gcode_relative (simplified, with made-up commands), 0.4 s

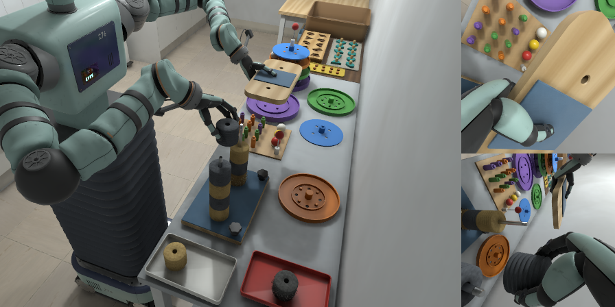R 479 -63 308, 62 -16 -76, 26 97 1, 48, tips 13 8 105, 18 69 106, 4 69 105. L 525 259 295, 99 -16 0, 0 0 100, 15, tips 12 -26 104, 18 -53 106, 4 -53 105. Base. Camera 672 -655 787, -21 71 -67, 95 32 4

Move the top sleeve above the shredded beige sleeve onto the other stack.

T1 G91 G1 X-2.0 Y-34.8 Z-7.6 A0.0 B0.0 C0.0 S33.3
T2 G91 G1 X-0.2 Y-0.3 Z0.2 A0.0 B0.0 C0.0 S0.1
